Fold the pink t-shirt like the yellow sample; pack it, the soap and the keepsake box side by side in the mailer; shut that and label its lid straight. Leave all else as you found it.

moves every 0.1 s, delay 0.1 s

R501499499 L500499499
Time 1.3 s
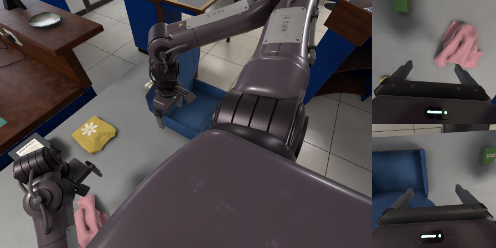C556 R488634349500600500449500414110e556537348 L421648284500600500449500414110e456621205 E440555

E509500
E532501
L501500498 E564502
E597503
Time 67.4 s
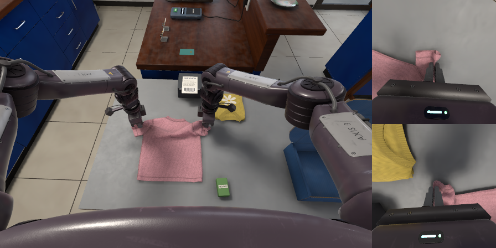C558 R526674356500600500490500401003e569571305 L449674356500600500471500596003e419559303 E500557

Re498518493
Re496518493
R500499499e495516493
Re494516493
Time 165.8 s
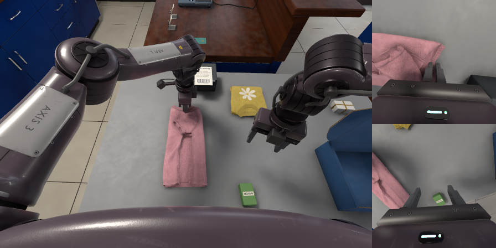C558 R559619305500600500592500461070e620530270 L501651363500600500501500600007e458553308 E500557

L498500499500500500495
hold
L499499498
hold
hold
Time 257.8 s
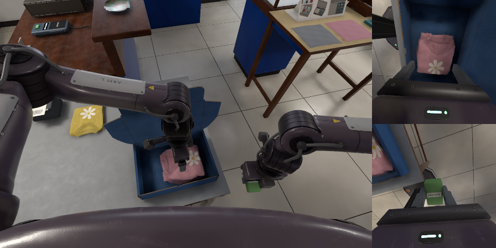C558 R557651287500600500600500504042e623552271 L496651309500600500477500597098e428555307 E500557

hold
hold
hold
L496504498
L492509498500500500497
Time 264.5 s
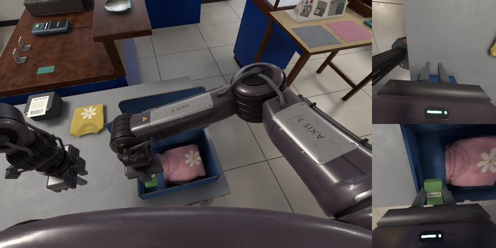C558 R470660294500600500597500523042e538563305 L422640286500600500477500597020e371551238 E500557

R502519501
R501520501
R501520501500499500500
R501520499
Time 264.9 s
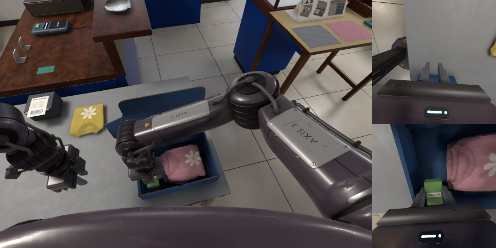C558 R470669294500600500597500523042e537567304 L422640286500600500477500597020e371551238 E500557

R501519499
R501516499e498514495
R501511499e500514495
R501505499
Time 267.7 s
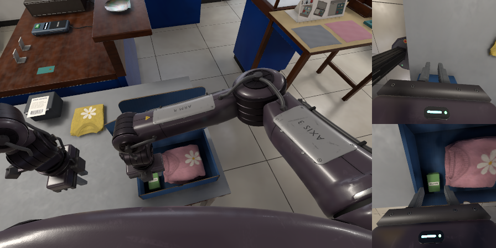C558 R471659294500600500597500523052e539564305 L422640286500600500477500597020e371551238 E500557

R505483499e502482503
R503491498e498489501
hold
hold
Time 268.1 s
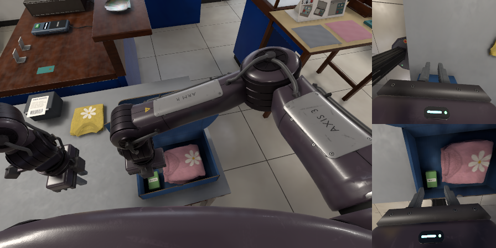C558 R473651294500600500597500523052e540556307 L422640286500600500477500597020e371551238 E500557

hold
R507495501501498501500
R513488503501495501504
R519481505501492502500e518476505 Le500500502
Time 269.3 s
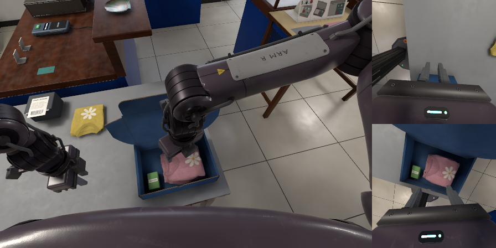C558 R497629302491599506581504559064e575535306 L422641286500600500477500597020e371551238 E500557

R536469514503485502500
R536469514503485503500e544487472
R536470514502484503504e542489469
R537472515502484503500
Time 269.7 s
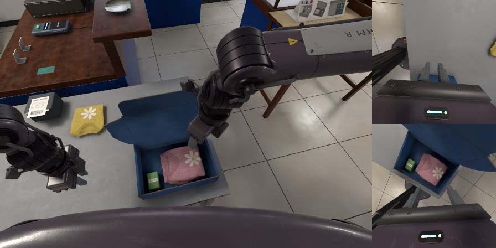C558 R514613310484598507562504578067e596528295 L421641286500600500477500597020e371551238 E500557

R537474517502484503500
R538476519503484502500
R538478521503485502500
R538479521502485503500e517493475
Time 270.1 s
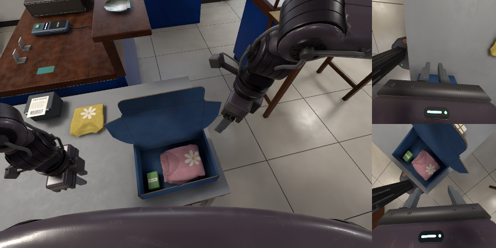C558 R530601318478597506541504591071e612526282 L421640286500600500477500597020e371551238 E500557

R538480521502484503500e512488477
R535481519503486502500e507489483
R530484515503488502500e503493489
R522487511502491501500e501495494
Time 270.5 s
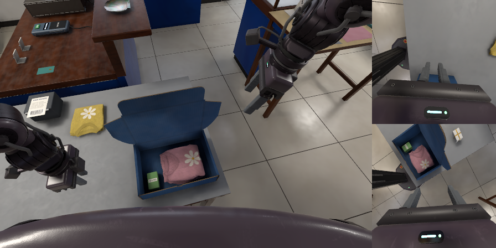C558 R546592327472596504519502598071e618523271 L421640286500600500477500597020e370551238 E500557

R515491508501494500500
R508495504501497500500
hold
R500500498500500500500
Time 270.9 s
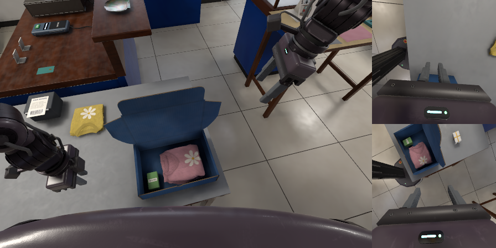C558 R553588331471596503509500600071e619522269 L421640286500600500477500597020e370551238 E500557

hold
hold
hold
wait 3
B503502503
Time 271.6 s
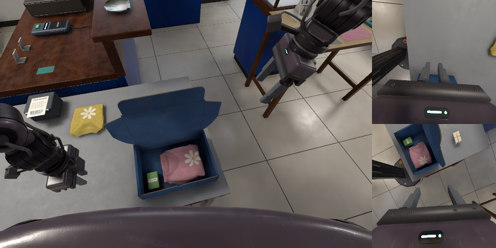C558 R553588331471596503509500600071e619522269 L421640286500600500477500597020e371551238 E500557

B510509512
R499500500 B521519524
B531529535
B538536542
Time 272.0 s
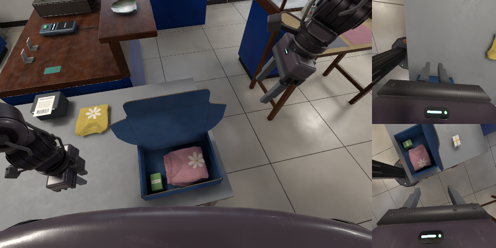C557 R552588332470595503509499600071e616522272 L420640288499600501477499597020e368551240 E500557

B542540547
B542540548
B539537545
B533531539
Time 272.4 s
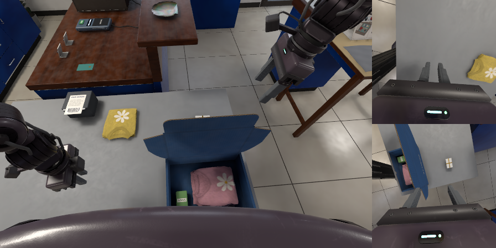C558 R553589331471596502509500600071e619522268 L421641286500600499477501597020e371551236 E500557

B525524530
B515514518
hold
hold
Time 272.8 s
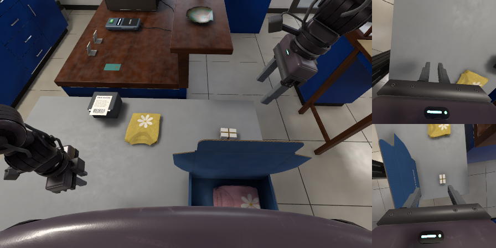C558 R554588330471596503509500600071e621522267 L422640285500600500477500597020e372551236 E500557

R505506499 B500500500
R502514504
R498524511
R498531514
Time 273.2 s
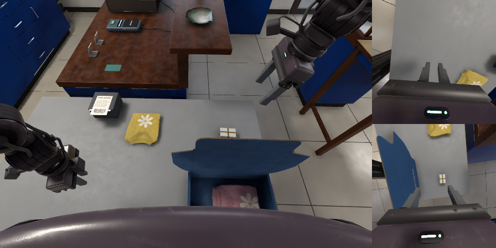C558 R553591332470595503509500600071e618523271 L421640287500600500477499597020e369551239 E500557

R501537513
R504540512
R505542511
R504543512e492511516
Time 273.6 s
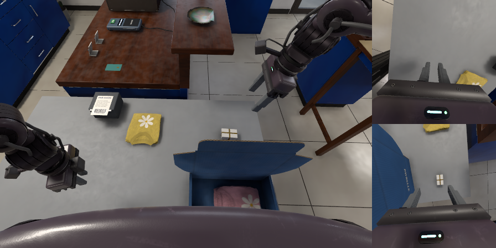C558 R554607337471596502509500600071e618528274 L421640286500600500477500597020e371551237 E500557

R504544511
R503544509501499500497
R502544506
R503545503
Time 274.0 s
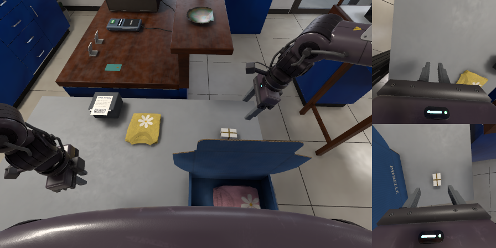C558 R556627343471596503508500600071e615534281 L421640286500600500477500597020e370551237 E500557

R503545501500501501500
R503544501
R503540501
R502535501e493521509
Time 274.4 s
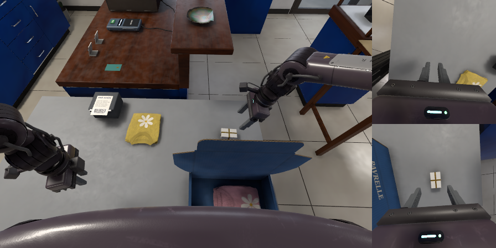C558 R557647344470595502509500600068e612543286 L421640286500600500477500597020e370551237 E500557

R501526500e496522505
R501517499e497515502
R501508499e497506503
Re498502503
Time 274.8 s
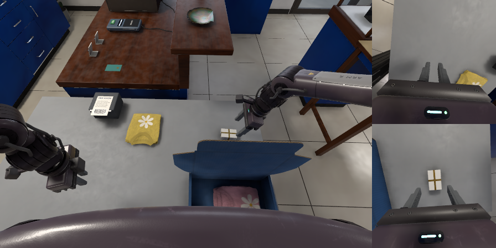C558 R557660345470595503509500600068e610551288 L421641286500600500477500597020e371551237 E500557

hold
hold
hold
hold
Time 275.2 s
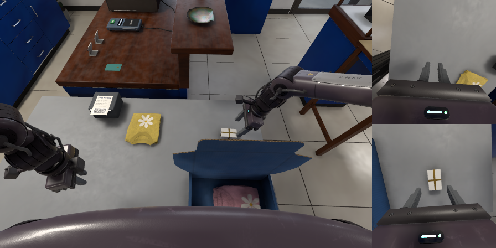C558 R557660345470595503509500600068e610551289 L421640286500600500477500597020e371551237 E500557

R499505500500500500497
R497512501500500499496
R495519501
R494523502
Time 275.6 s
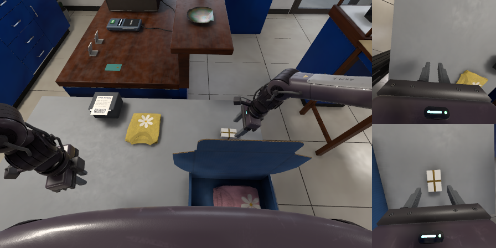C558 R556664345471596503509500600064e608552290 L421640286500600500477500597020e370551237 E500557

R493525501501500500497
R494525500
R496521499500500500500
R497514499
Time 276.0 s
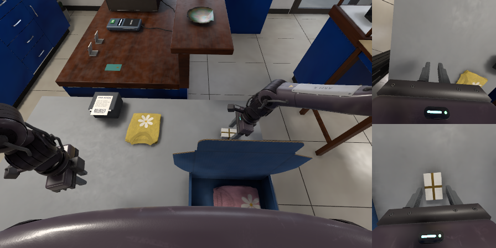C558 R553675346471596503509500600061e604559293 L421640286500600500477500597020e371551237 E500557

R498507499
hold
hold
R501499499
hold
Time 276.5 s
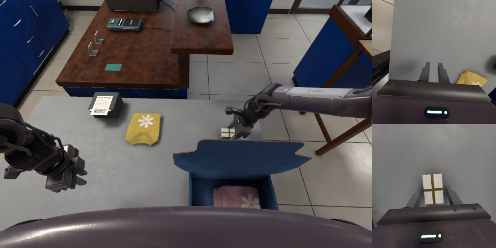C558 R553678346471596503509500600061e602561294 L421640286500600500477500597020e371551237 E500557

hold
hold
R501499500
hold
hold
hold
R500499499500500500497
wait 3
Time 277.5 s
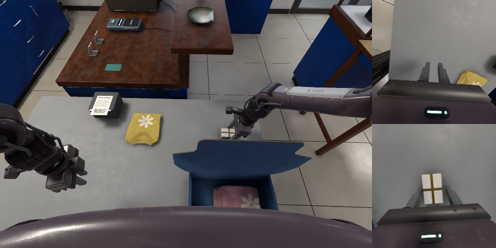C558 R553678346471596503509500600061e601561294 L421640286500600500477500597020e371551237 E500557

R501499498500500500497
hold
R501500499500500500497
hold
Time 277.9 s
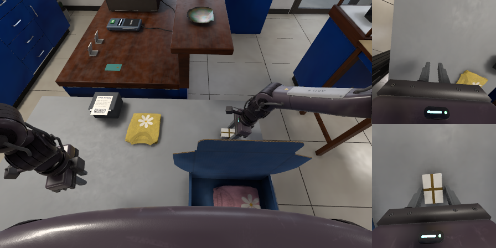C558 R553678346471596502509500600055e602561294 L421640286500600500477500597020e371551237 E500557

R500499499500500500497
hold
R500499499501500500497
hold
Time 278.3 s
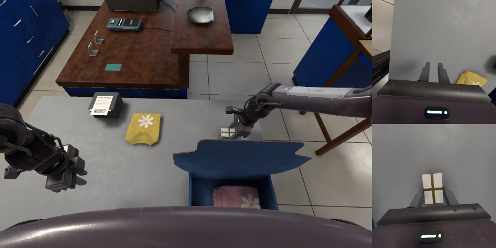C558 R553678346471596502509500600049e601561294 L421640286500600500477500597020e371551237 E500557

R501500499500500500497
hold
hold
hold
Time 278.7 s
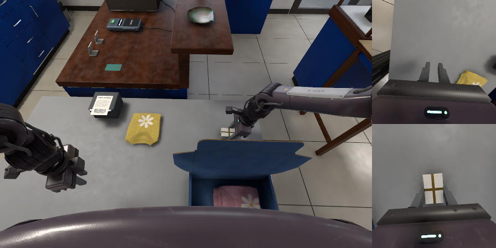C558 R553678346471596503509500600045e602561294 L421640286500600500477500597020e371551237 E500557

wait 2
R501493499
R501485499
R500475500
R499468498500501500500
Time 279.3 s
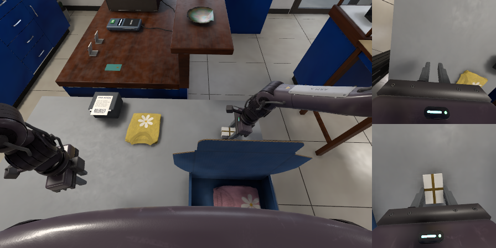C558 R553676346471596503509500600045e603559294 L421640286500600500477500597020e371551237 E500557

R499460498500504500500
R499457496500508500500
R497456496500511501500
R497456495500514500500
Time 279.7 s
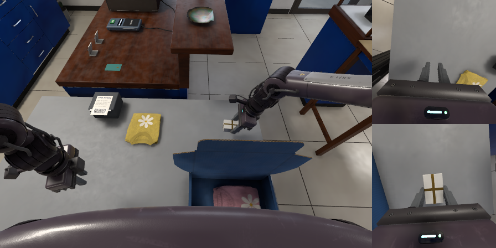C558 R553661346471596504513500599045e609551290 L421640286500600500477500597020e371551237 E500557

R497456495500515500500
R496457494500515500500
R496457494500516500500
R496457495500516500500e505484492
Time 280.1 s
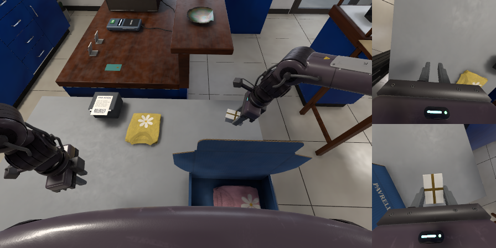C558 R551639344473596512537499593045e615545283 L421640286500600500477500597020e370551237 E500557

R497459495500515500500
R496461494500515501500
R494466493499515501500
R493471492499515500500
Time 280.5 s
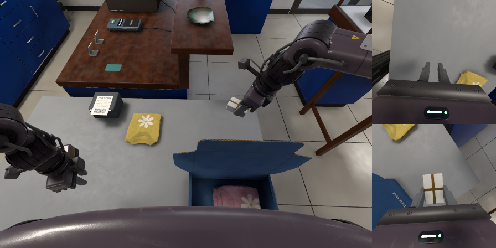C558 R549621342476595518558499581045e618539279 L421640286500600500477500597020e371551237 E500557

R492474492500516500500
R492474492500516500500
R492475491500515500500
R492475491500515500500e493486504
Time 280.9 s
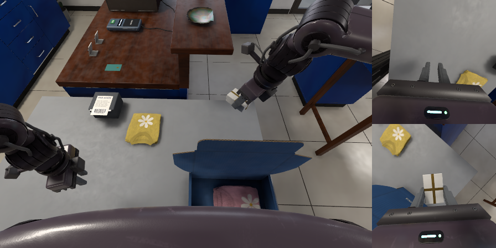C558 R545609339481596523576500565045e617535279 L421640286500600500477500597020e371551238 E500557

R492475491500516500500e490480504
R492475491500516500500e489476503
R492475491500515500500e488475502
R492476491500515500500e487474501
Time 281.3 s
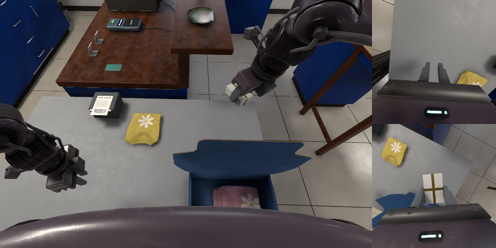C558 R542598336487595527589500545045e614527279 L421640286500600500477500597020e371551238 E500557

R490479488500515500500e485474501
R488483485500516500500e483475501
R486487483500516500500e481475501
R485489482500515500500e480475501
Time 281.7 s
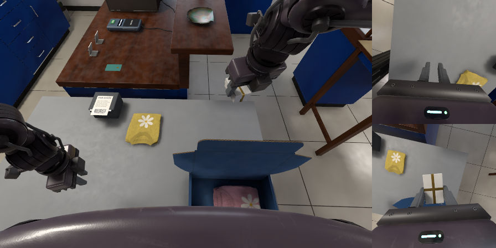C558 R537589331494595529597499523045e608515280 L421640286500600500477500597020e371551238 E500557

R487490482500514500500e480476499
R489492484500512501500e482478496
R492494488500509501500e485483497
R495496492500506500500e489489498
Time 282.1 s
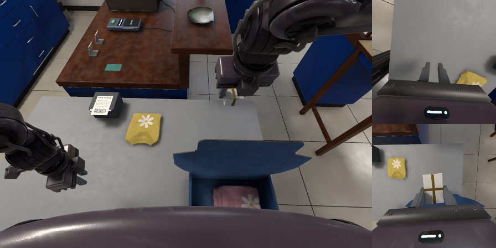C558 R531585324500595530600499502045e600505279 L421640286500600500477500597020e371551238 E500557

R498498495500503500500e494495499
hold
hold
hold
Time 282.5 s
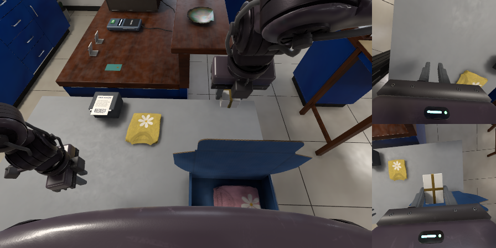C558 R529584322502595530600499496045e597501278 L421640286500600500477500597020e371551238 E500557

R501499499 B497498500
B490493500
B479485500
B467477499
